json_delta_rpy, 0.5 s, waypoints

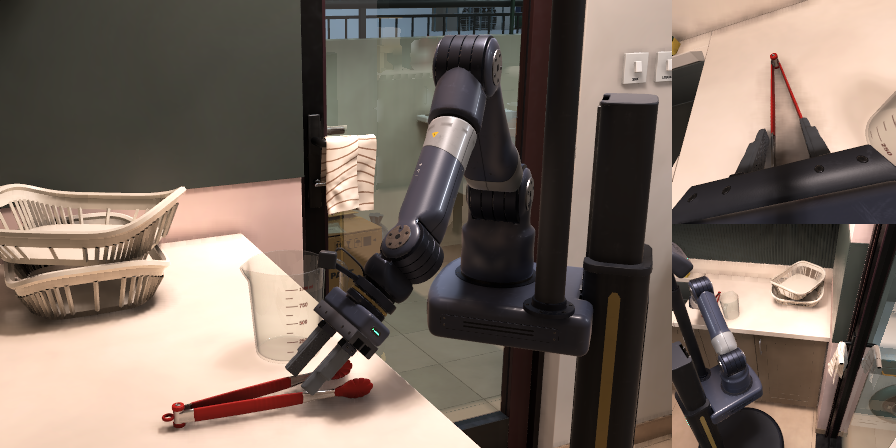R 218 622 37, 52 53 -68, 73 -68 3, 46. Camera -168 1475 520, 35 -89 -28, -93 -36 -1

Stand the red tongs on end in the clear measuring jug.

{"arm": {"position": {"x": -3.8, "y": 3.3, "z": -18.0}, "rotation": {"roll": 0.1, "pitch": 2.9, "yaw": 0.2}, "grip": 0.00}}
